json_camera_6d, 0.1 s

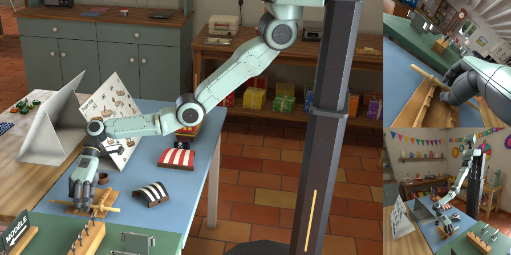R -360 264 1524, -6 97 22, -20 20 -96, 27, tips 19 33 149, 31 79 150, 8 79 149, -13 49 79. Base. Camera 963, 1 -89 -45
{"arm": {"position": [-0.360, 0.264, 1.524], "rotation": [0.979, 0.102, -0.178, -0.195, 0.201, -0.960], "gripper": 0.027, "thumb": [0.019, 0.033, 0.149], "index": [0.031, 0.079, 0.150], "middle": [0.008, 0.079, 0.149], "ring": [-0.013, 0.049, 0.079]}, "base": [0.000, 0.000, 0.000]}

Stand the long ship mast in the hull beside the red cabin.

{"arm": {"position": [-0.360, 0.264, 1.524], "rotation": [0.979, 0.101, -0.178, -0.195, 0.201, -0.960], "gripper": 0.009, "thumb": [0.020, 0.045, 0.149], "index": [0.028, 0.073, 0.150], "middle": [0.005, 0.072, 0.150], "ring": [-0.013, 0.049, 0.079]}, "base": [0.000, 0.000, 0.000]}
